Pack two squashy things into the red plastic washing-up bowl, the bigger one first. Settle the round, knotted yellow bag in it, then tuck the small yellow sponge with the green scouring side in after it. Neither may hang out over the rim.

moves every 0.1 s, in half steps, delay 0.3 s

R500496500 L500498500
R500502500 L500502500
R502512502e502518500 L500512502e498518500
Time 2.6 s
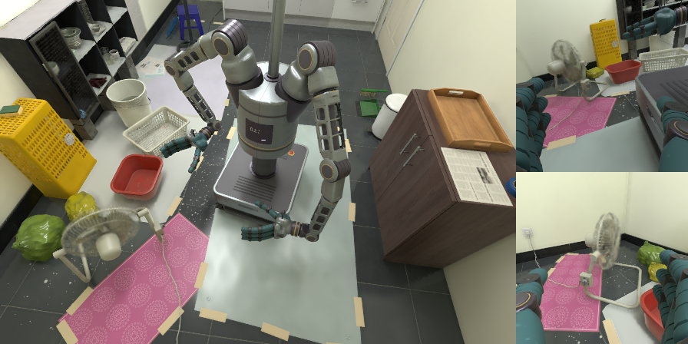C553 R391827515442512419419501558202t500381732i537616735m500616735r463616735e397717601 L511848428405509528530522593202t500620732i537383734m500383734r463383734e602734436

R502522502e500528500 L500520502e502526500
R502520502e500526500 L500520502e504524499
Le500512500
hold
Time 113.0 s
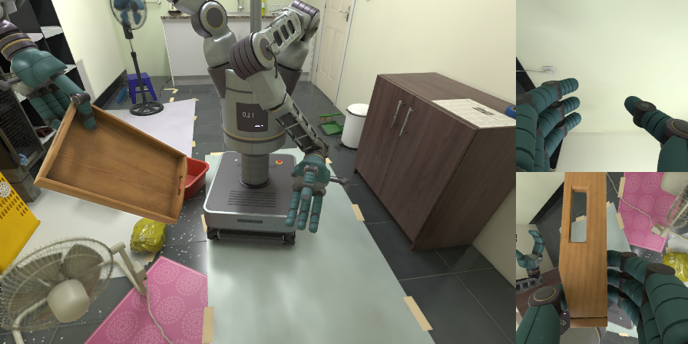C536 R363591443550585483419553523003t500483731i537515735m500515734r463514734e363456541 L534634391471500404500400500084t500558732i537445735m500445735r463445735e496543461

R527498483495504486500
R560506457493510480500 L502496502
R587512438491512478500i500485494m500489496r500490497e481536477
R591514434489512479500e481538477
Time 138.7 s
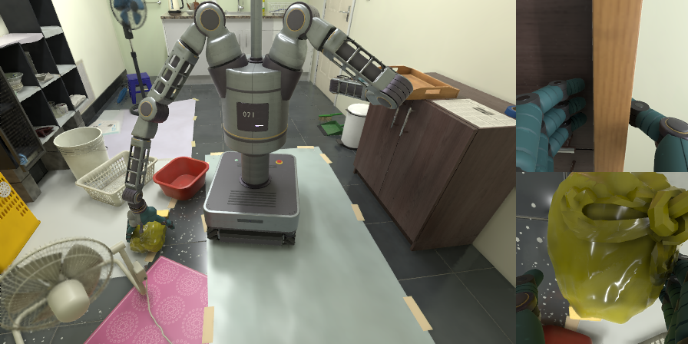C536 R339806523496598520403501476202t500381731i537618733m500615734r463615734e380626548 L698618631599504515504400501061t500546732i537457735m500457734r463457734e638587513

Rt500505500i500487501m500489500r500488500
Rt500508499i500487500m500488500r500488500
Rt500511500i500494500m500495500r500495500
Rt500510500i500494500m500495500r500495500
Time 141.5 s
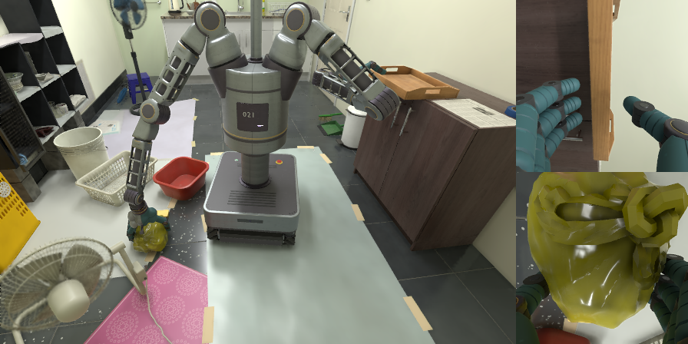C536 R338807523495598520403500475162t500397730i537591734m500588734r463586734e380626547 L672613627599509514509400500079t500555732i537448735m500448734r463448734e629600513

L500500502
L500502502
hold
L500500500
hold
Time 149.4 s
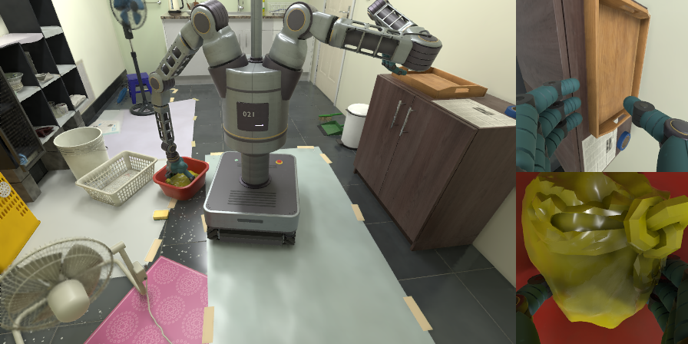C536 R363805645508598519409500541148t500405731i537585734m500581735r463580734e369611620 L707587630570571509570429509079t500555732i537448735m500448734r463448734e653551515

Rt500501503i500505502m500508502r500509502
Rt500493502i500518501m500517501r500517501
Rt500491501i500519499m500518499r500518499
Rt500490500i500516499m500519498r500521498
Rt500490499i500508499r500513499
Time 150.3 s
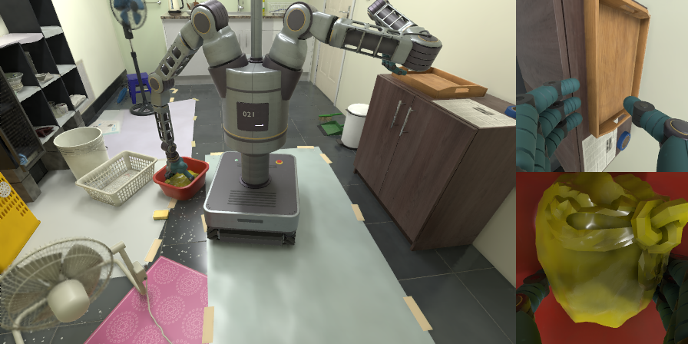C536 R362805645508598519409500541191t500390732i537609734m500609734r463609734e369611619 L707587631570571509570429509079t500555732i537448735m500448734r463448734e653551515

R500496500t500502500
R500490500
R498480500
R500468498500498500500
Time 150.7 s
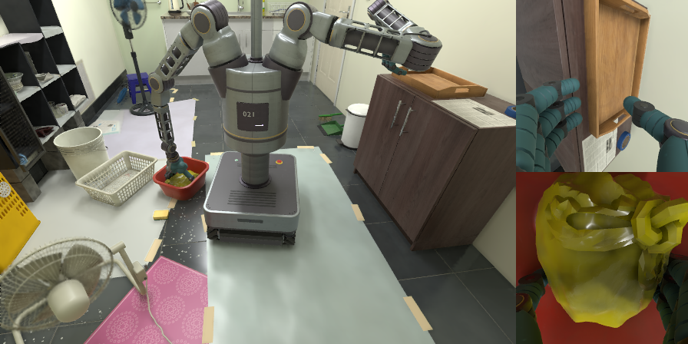C536 R362805645508598519409500541189t500390732i537607735m500607734r463607735e369611619 L707587631570571509570429509079t500555732i537448735m500448734r463448734e653551515

R506466492e447474427
R510466494e451486394
R506466498e463492396
R498464502e472488419
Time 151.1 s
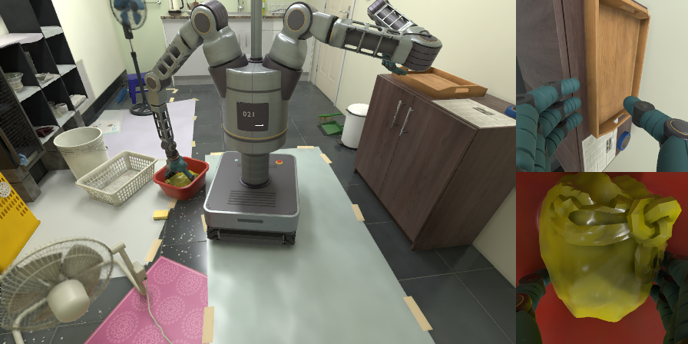C536 R362801645507598519409499541188t500391732i537607735m500607734r463607735e361606610 L707587631570571509570429509079t500555732i537448735m500448734r463448734e653551515

R504456500e473480435
R504442498e467468434
R502428498e463456436 L500496500
R504420500e463448446
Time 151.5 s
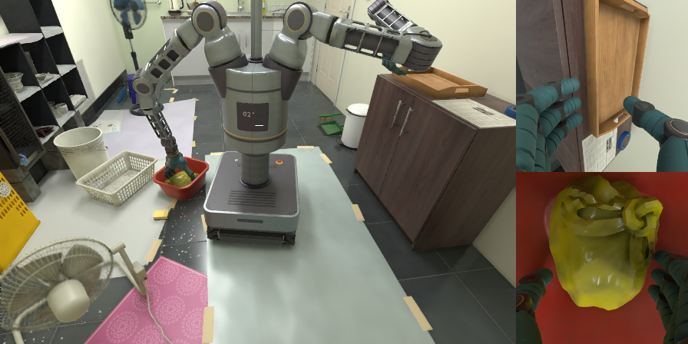C536 R362794645507598518409499541188t500391732i537607735m500607734r463607735e354604591 L707587630570571509570429509079t500555732i537448735m500448734r463448734e653551515

R504412500502498496500e462440454
R506406498e460432462
R506402498e460426468
R506400498e461422476
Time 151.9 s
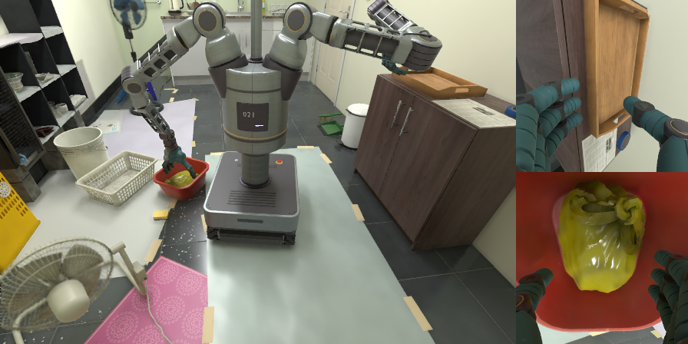C536 R361778645506598519409498541188t500391732i537607735m500607734r463607735e346594576 L707586630570571509570429509079t500555732i537448735m500448734r463448734e653551515

R506404498e465420484
R504410498e468420492
R506422498500500496500e474430497
R504434498
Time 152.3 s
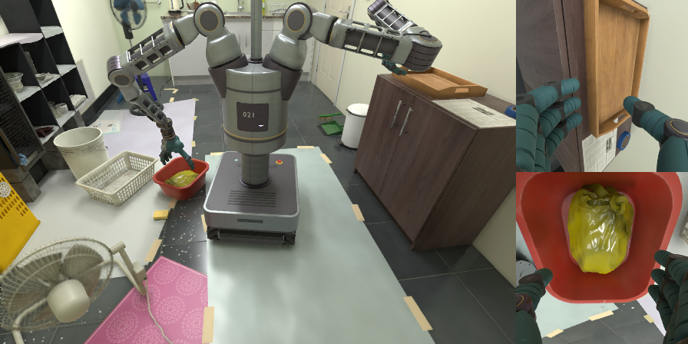C536 R361757645506598520408497540188t500391732i537607735m500607734r463607735e339580567 L707586630570571509570429509079t500555732i537448735m500448734r463448734e653551515

R506460498
hold
R506500496
hold
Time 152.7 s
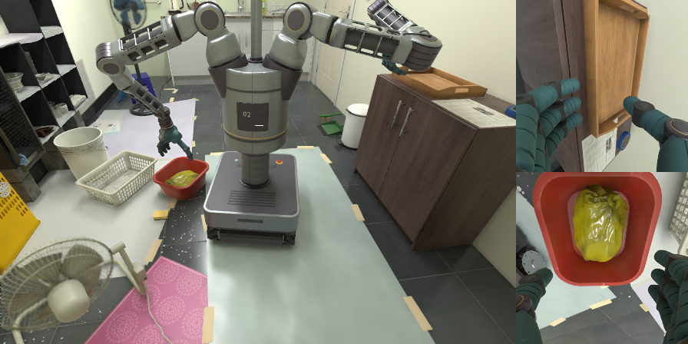C536 R361740645506598520408497540188t500391732i537607735m500607734r463607735e335568564 L707586630570571509570429509079t500555732i537448735m500448734r463448734e653551515

R502498500
hold
hold
R502500500
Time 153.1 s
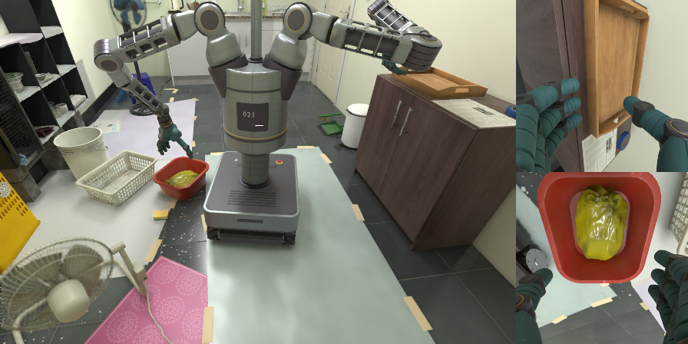C536 R362740645507598520408499540188t500391732i537607735m500607734r463607735e335568565 L707586630570571509570429509079t500555732i537448735m500448734r463448734e653551515

hold
hold
hold
Ri500501500r500501500
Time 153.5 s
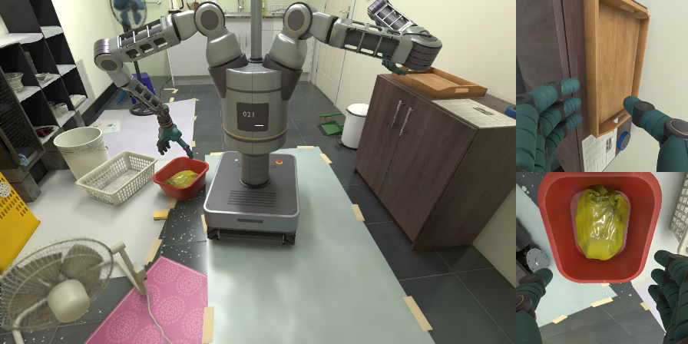C536 R362741645508598520408499540188t500391732i537607735m500607734r463607735e335568565 L707586630570571509570429509079t500555732i537448735m500448734r463448734e653551515

Rt500498500i500513497m500502500r500513497
Rt500494500i500530490m500506500r500533488
Rt500493500i500545480m500508500r500538484
Rt500492500i500536482m500507500r500536482
Ri500524485m500504500r500524485
Ri500513490r500515489
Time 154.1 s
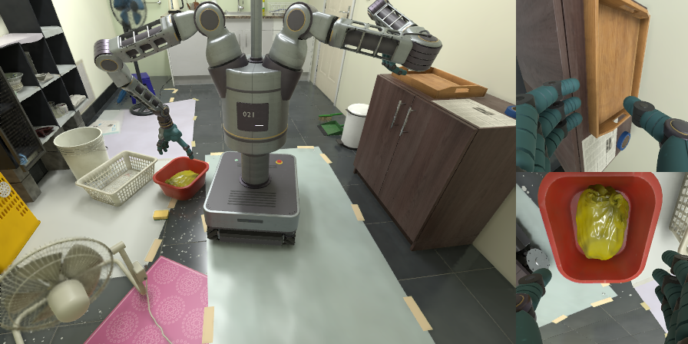C536 R362741645507598520408499540199t500386732i537634726m500613734r463635726e335568565 L707586630570571509570429509079t500555732i537448735m500448734r463448734e653551515

Ri500510492r500510491
hold
R498498498t500504500m500495500
R496500492498498500500t500509500m500489501r500502499
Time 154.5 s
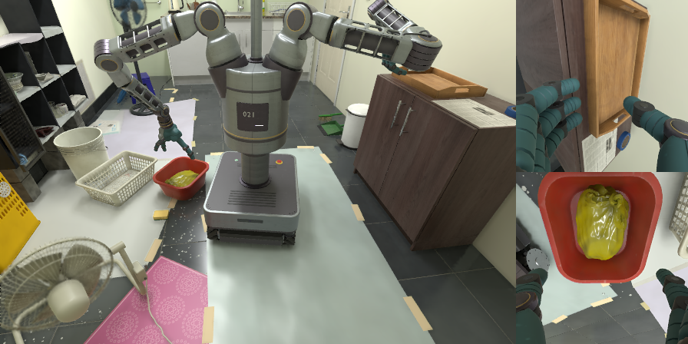C536 R362741645508598520408499540202t500380732i537660709m500617734r463660710e335568565 L707586630570571509570429509079t500555732i537448735m500448734r463448734e653551515

R493502482494496500500t500512500m500487500
R490504467492494502500t500510500m500488500
R486506453488490503500t500508500m500489500
R483508439486488503500t500506500m500489500e500498492
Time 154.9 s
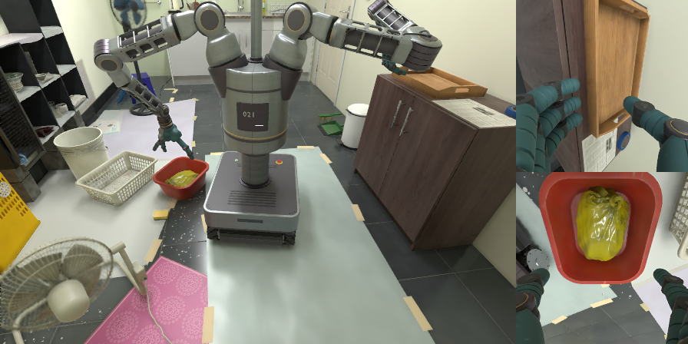C536 R362741643507598518408500539189t500389732i537664707m500606735r463665706e335567565 L707586630570571509570429509079t500555732i537448735m500448734r463448734e653551515

R479510433484486501500t500506500m500489500 L500498500
R477510431482486501500t500507499m500489500
R477510429482486503500t500508499m500489500
R477510431482486503500t500508499m500488500
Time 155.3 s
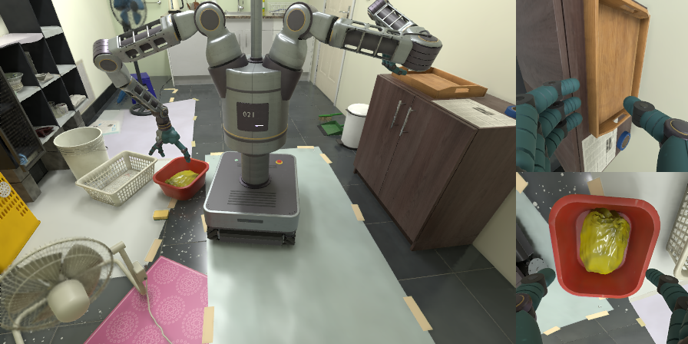C536 R357744629504600508404502529164t500398733i537664707m500591735r463665706e335567563 L707586630570571509570429509079t500555732i537448735m500448734r463448734e653551515

R477512431482486503500t500509500m500488500
R477512433482486503500t500509500m500489500e500502506
R477510431480486503500t500509500m500495500
R475510431480486503500t500510500m500496500
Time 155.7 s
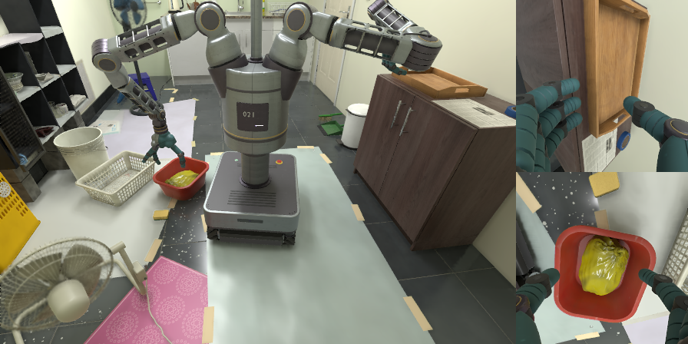C536 R353746614502600496402503518141t500408732i537664707m500577735r463665706e335567561 L707586630570571509570429509079t500555732i537448735m500448734r463448734e653551515

R477510433482486503500t500510500
R479510431482486503500t500510500
R479510431482486503500t500499500m500497500r500499500
R477512431482488503500t500498500m500499500
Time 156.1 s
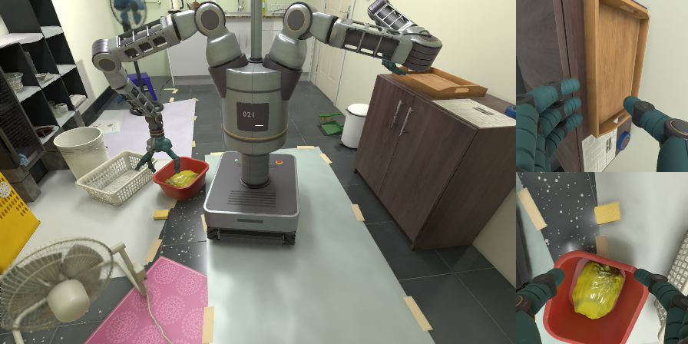C536 R347749598502599483400503506126t500418732i537664707m500572735r463665706e335567561 L707586630570571509570429509079t500555732i537448735m500448734r463448734e653551515

R479514435482488503500t500503500m500501500
R481518443484488503500t500506500m500501500r500501499
R484524451486490503500t500503500m500499500
R490534463490494502500t500503500i500497503m500494500r500497503
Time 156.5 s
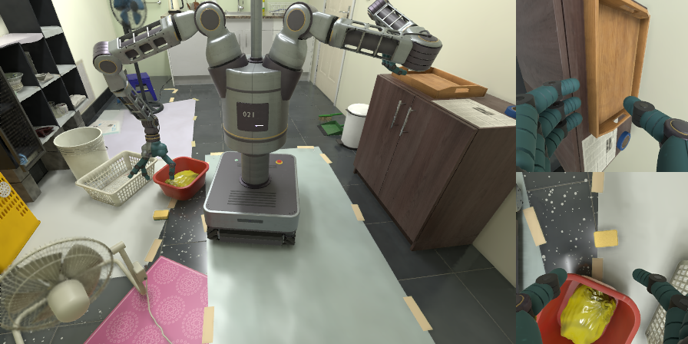C536 R343752585502596472400502497124t500419732i537664707m500571735r463663707e336570560 L707586630570571509570429509079t500555732i537448735m500448734r463448734e653551515

R497544478494498502500t500502500i500501500m500501500r500501500
R499550488r500501500
R500554494t500502500i500501499m500503500
R500554496
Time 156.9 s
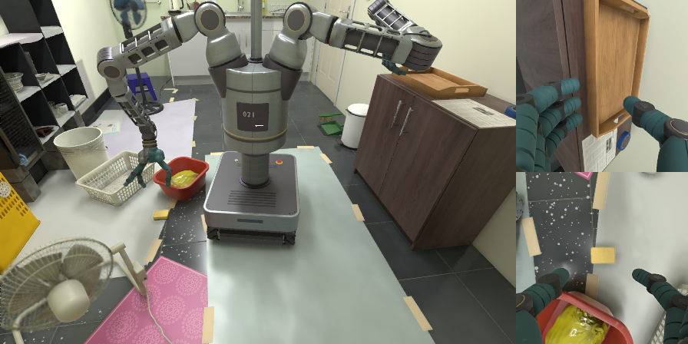C536 R341761576504594465400501491118t500424732i537664707m500569735r463664707e339577562 L707586630570571509570429509079t500555732i537448735m500448734r463448734e653551515

R502554496i500501499
R502554494i500503497
R502554494
R500552494
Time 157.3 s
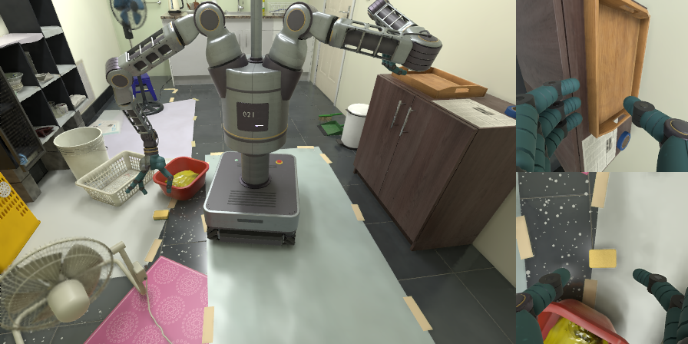C536 R341771575504594465400501491119t500425732i537662709m500572735r463663708e344588564 L707586630570571509570429509079t500555732i537448735m500448734r463448734e653551515

R500548496
R500540496
R500530498
hold
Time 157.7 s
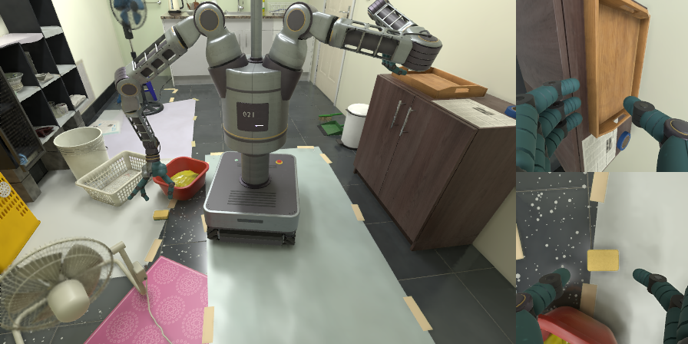C536 R341783574504594465400501491119t500425732i537662709m500572735r463663708e350599567 L707586630570571509570429509079t500555732i537448735m500448734r463448734e653551515

R500502500
hold
hold
hold
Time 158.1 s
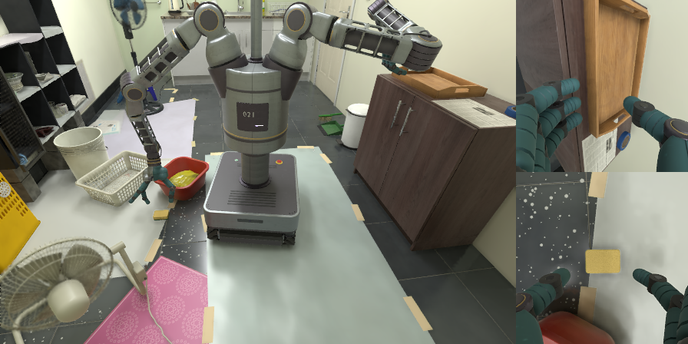C536 R341787574503594465400500492119t500425732i537662709m500572735r463663708e352603568 L707586630570571509570429509079t500555732i537448735m500448734r463448734e653551515

hold
R498498500
hold
hold
hold
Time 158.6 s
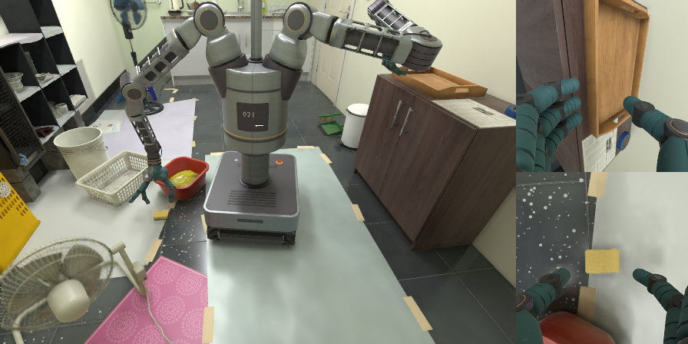C536 R341787574502594465400500492119t500425732i537662709m500572735r463663708e352603568 L707586630570571509570429509079t500555732i537448735m500448734r463448734e653551515

R500504498t500504500i500503497m500497500
R500510496t500502500i500502498r500501499
R502522494t500505500i500499501m500492500r500497502
R504532492t500501500i500503497m500499500r500501499
R505542488498500500500t500504500i500503497m500495500r500501499
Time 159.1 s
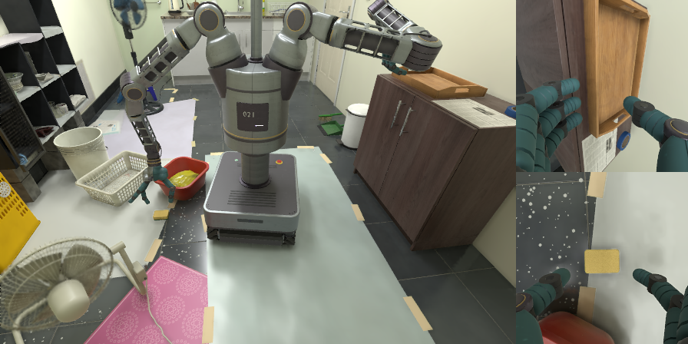C536 R341789573503594465400500492115t500427732i537661710m500570735r463663708e353604568 L707586630570571509570429509079t500555732i537448735m500448734r463448734e653551515

R505548486t500502500i500504496m500499500r500506494
R503548486500500502500m500497500r500505496
R503544488500500504500t500505500i500501499m500493500r500501499
R500538492t500502500i500506494m500501500r500506494
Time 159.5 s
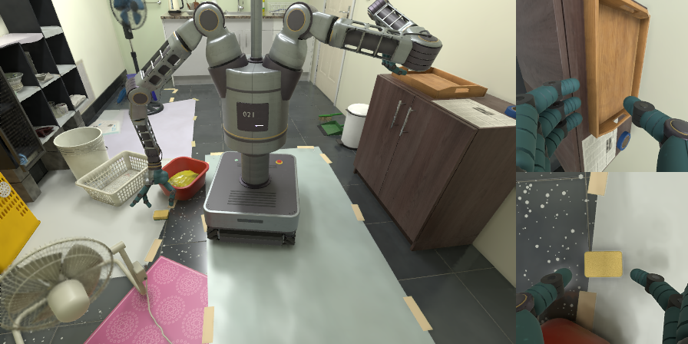C536 R342798571505593464400501491108t500429732i537659711m500565735r463659711e361613571 L707586630570571509570429509079t500555732i537448735m500448734r463448734e653551515

R500532492i500506494m500502500r500503497
R498528492i500506494
R500524494t500503500m500496500
R500518496t500508500m500493500
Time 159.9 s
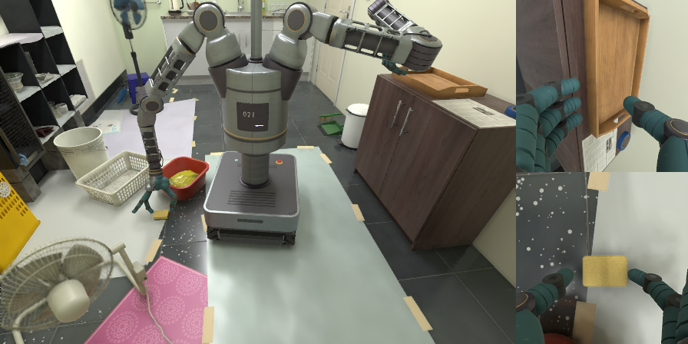C536 R342806569505593464400501490103t500432732i537658712m500563735r463662709e370623574 L707586630570571509570429509079t500555732i537448735m500448734r463448734e653551515

R500514496t500501500m500499500
R500508498t500504500i500504496m500494500r500496503
Ri500507494m500498500r500500501
Rt500505500m500495500r500501499
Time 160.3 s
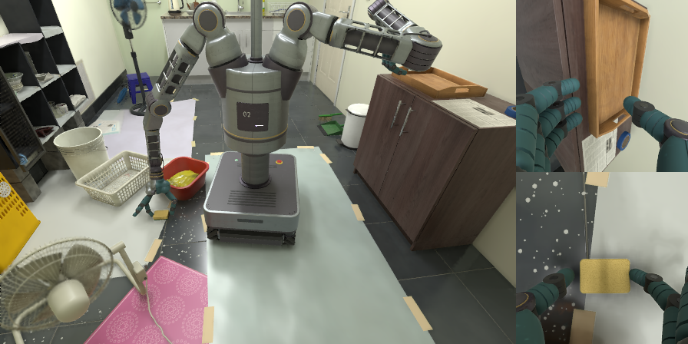C536 R342810567504593464400500491098t500435732i537658712m500562735r463664706e376628577 L707586630570571509570429509079t500555732i537448735m500448734r463448734e653551515

Rt500507500m500493500
Rt500505500m500490500
Rt500505500i500501499m500495500
Rt500505500m500495500
